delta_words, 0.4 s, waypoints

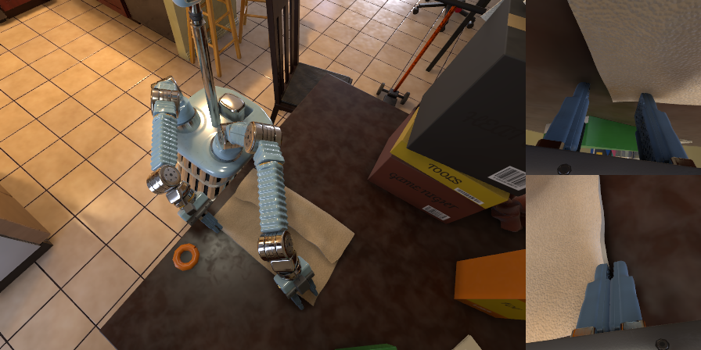R -110 774 205, 64 63 -45, -62 7 -78, 4. L 163 774 5, 45 74 -50, 78 -5 62, 45. Camera 795, 4 89 46, 100 -5 0

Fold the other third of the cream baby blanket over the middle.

R down 5 tipleft 1 close 4 L down 5 near 1 tipaway 1 close 40
